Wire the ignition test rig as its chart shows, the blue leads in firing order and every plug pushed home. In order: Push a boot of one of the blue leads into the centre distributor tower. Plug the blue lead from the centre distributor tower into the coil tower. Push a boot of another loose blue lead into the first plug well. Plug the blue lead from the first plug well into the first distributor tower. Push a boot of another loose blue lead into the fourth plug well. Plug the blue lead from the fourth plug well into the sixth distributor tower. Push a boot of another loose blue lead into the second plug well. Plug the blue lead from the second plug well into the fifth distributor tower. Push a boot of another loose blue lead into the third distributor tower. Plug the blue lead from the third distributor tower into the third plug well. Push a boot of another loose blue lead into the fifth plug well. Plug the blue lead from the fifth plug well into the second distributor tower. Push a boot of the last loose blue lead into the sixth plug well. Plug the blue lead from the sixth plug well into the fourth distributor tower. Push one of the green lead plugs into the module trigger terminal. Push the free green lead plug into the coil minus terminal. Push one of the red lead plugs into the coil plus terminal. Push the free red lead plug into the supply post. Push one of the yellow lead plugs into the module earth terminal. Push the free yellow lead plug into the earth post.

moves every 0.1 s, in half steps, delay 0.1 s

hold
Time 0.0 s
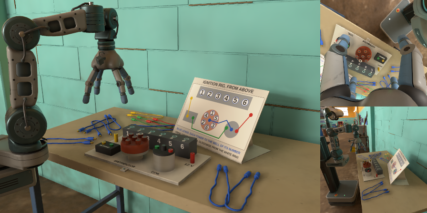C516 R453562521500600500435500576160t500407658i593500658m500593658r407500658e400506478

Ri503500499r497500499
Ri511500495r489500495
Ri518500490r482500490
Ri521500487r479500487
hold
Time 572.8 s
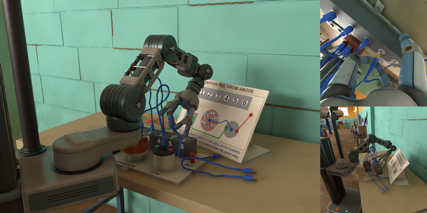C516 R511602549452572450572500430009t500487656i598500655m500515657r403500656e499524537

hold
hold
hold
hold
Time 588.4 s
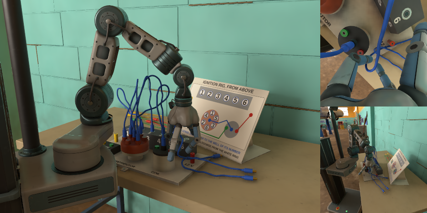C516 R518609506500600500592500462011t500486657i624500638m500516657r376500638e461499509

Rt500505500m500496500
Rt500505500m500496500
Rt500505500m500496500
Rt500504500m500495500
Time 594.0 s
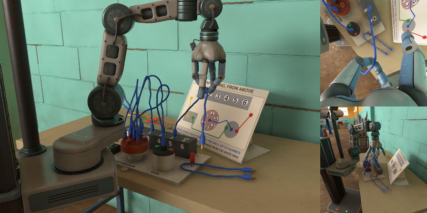C516 R538555507500600500594500467000t500492659i602500654m500508657r398500654e467498506

hold
hold
hold
hold
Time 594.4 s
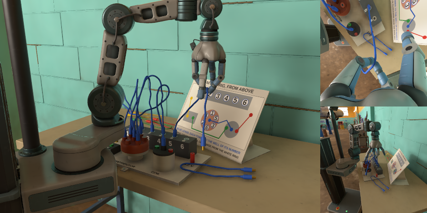C516 R538555507500600500594500467000t500492659i602500654m500508657r398500654e467498506

hold
hold
hold
hold
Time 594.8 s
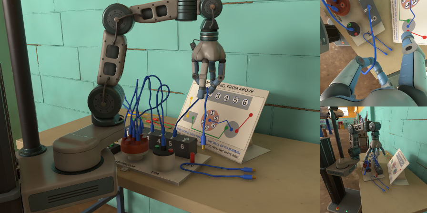C516 R538555507500600500594500467000t500492659i602500654m500508657r398500654e467498506

hold
hold
hold
hold
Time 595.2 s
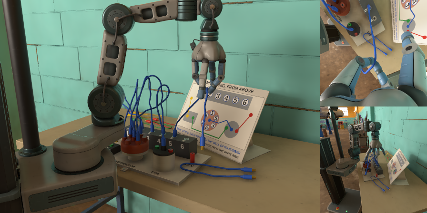C516 R538555507500600500594500467000t500492659i602500654m500508657r398500654e467498506

hold
hold
hold
hold
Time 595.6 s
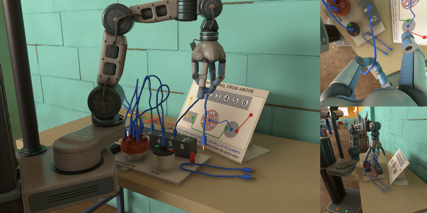C516 R538555507500600500594500467000t500492659i602500654m500508657r398500654e467498506

hold
hold
hold
hold
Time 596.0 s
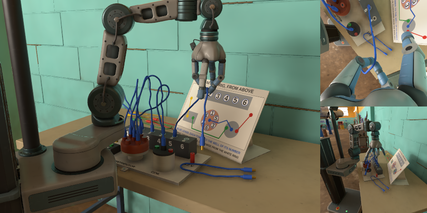C516 R538555507500600500594500467000t500492659i602500654m500508657r398500654e467498506

hold
hold
hold
hold
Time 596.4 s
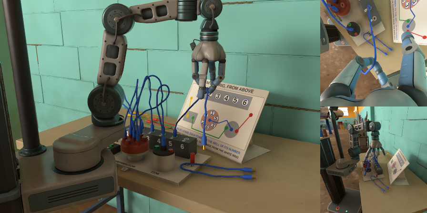C516 R538555507500600500594500467000t500492659i602500654m500508657r398500654e467498506

hold
hold
hold
hold
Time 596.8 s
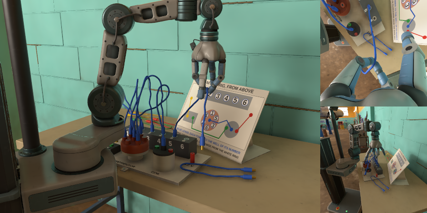C516 R538555507500600500594500467000t500492659i602500654m500508657r398500654e467498506

hold
hold
hold
R500510496500496500500
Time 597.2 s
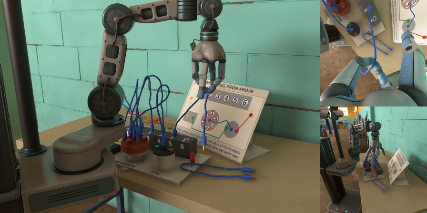C516 R538555507500600500594500467000t500492659i602500654m500508657r398500654e467498506

R498522496500490500500
R496532498500488498500
R494536499500486500500
R492538501500484500500
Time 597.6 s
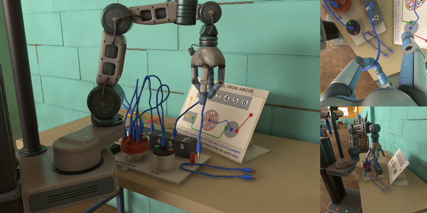C516 R537562506500600500597500475000t500493658i602500654m500508657r398500654e466498506

R494540501500484500500
R492538501500484500500
R492536499500484500500
R494534499500486500500
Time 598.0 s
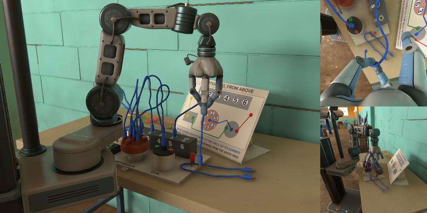C516 R536570507499600500599501487000t500494658i602500654m500508657r398500654e465498507

R496530500500490500500
R498518500500494500500
R498504500
hold
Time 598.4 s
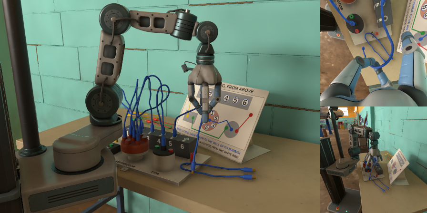C516 R535574507499600500600501492000t500494658i602500654m500508657r398500654e465498507

hold
hold
R500500500
hold
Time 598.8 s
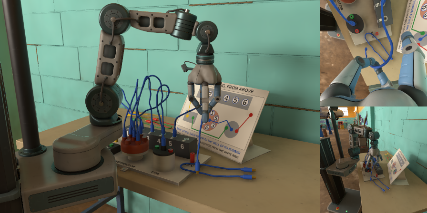C516 R535574507499600500600501492000t500494658i602500654m500508657r398500654e464498507

hold
hold
hold
hold
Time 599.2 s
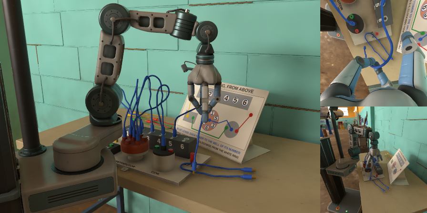C516 R535574507499600500600501492000t500494658i602500654m500508657r398500654e464498507

hold
hold
hold
hold
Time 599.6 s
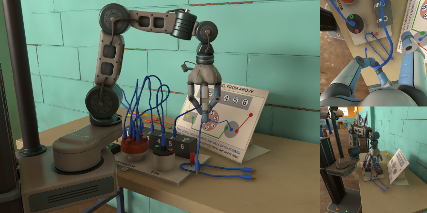C516 R535574507499600500600501492000t500494658i602500654m500508657r398500654e464498507

hold
hold
hold
hold
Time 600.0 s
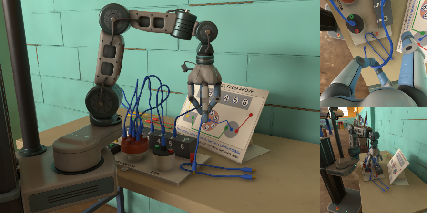C516 R535574507499600500600501492000t500494658i602500654m500508657r398500654e464498507

hold
hold
hold
hold
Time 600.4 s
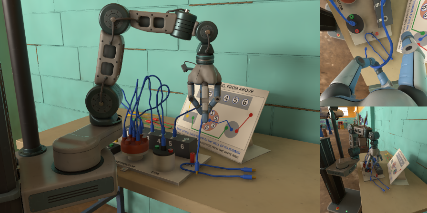C516 R535574507499600500600501492000t500494658i602500654m500508657r398500654e464498507

hold
hold
hold
hold
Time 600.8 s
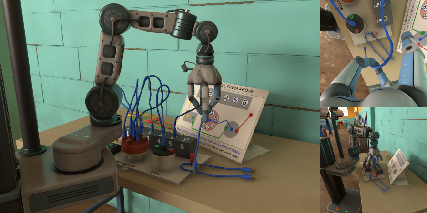C516 R535574507499600500600501492000t500494658i602500654m500508657r398500654e464498507

hold
hold
hold
hold
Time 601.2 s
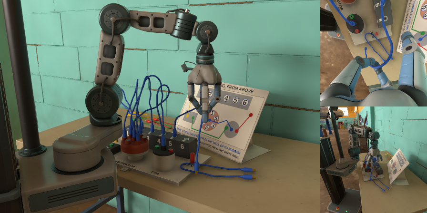C516 R535574507499600500600501492000t500494658i602500654m500508657r398500654e464498507

hold
hold
hold
hold
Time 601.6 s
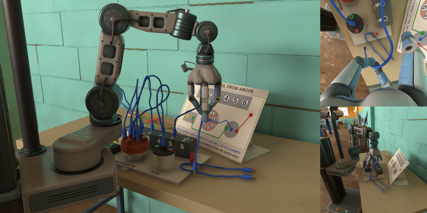C516 R535574507499600500600501492000t500494658i602500654m500508657r398500654e464498507

hold
hold
hold
hold
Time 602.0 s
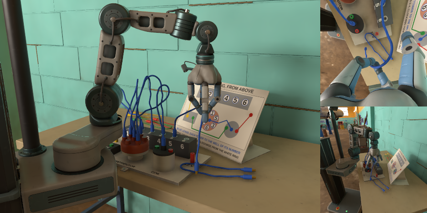C516 R535574507499600500600501492000t500494658i602500654m500508657r398500654e464498507

hold
hold
hold
hold
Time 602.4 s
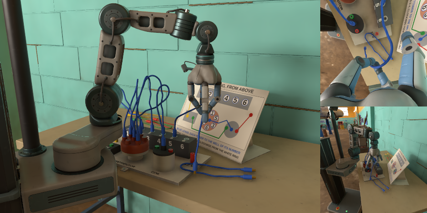C516 R535574507499600500600501492000t500494658i602500654m500508657r398500654e464498507

hold
hold
hold
hold
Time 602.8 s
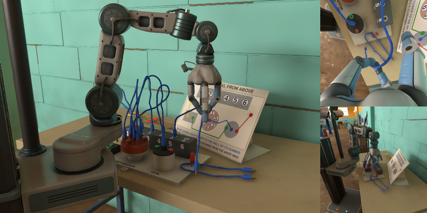C516 R535574507499600500600501492000t500494658i602500654m500508657r398500654e464498507

hold
hold
hold
hold
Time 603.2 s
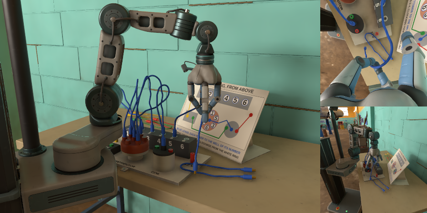C516 R535574507499600500600501492000t500494658i602500654m500508657r398500654e464498507

R513500495
R523500490
R532502487
R533502487500500498500
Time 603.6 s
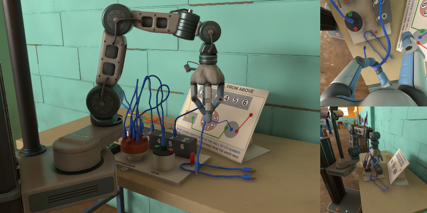C516 R539574505499600500600501492000t500494658i602500654m500508657r398500654e469499506

R533500487
R535500488
R532506487
R527510489
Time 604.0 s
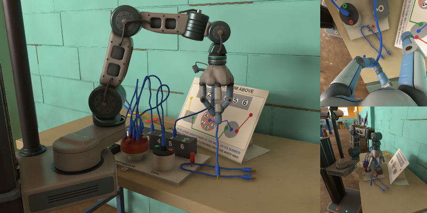C516 R546575503500600500600500492000t500494658i602500654m500508657r398500654e475500505

R517514492
R507520495e506508505
R498522498
R492522501
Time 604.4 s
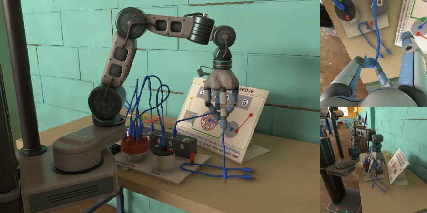C516 R548579502500600500600500492000t500494658i602500654m500508657r398500654e478501505

R488520503
R483516506
R479512508
R477512508
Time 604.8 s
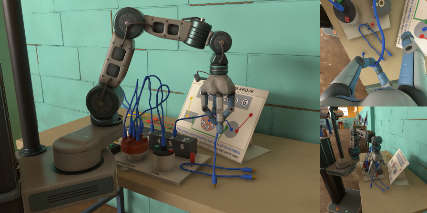C516 R545582503500600500600500492000t500494658i602500654m500508657r398500654e475501506

R477512508
R477512510
R477512510
R479510508
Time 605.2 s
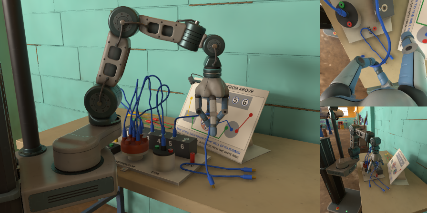C516 R540585505500600500600500492000t500494658i602500654m500508657r398500654e471500507

R487506505
hold
hold
hold
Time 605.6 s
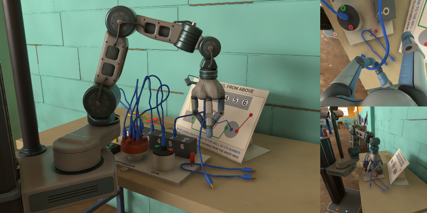C516 R539586505500600500600500492000t500494658i602500654m500508657r398500654e470500507

hold
hold
hold
hold
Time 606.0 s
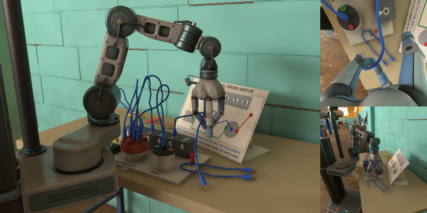C516 R539586505500600500600500492000t500494658i602500654m500508657r398500654e470500507

Rr499500499
Rt500501498i507500496m500498497r493500496
Rt500490500i514500491m500508499r486500491
Rt500485501i517500488m500513500r480500485
Rt500487500i515500488r486500490
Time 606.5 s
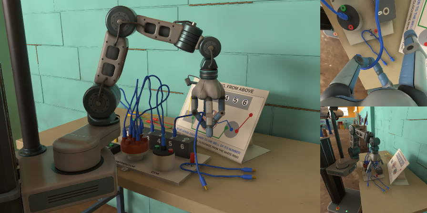C516 R539586505500600500600500492008t500486658i613500647m500514656r386500646e470500507

Rt500492500i511500492r490500492
Rr495500496
Rm500502500
R500496498i501500499
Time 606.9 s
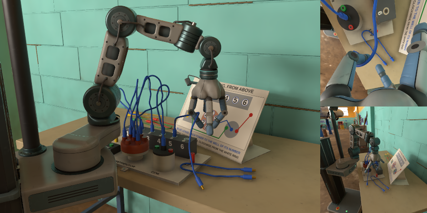C516 R539586505500600500600500492024t500478658i624500638m500521657r376500638e470500507

R502482496
R502468496500502500500
R505456494
R505448492500504500500
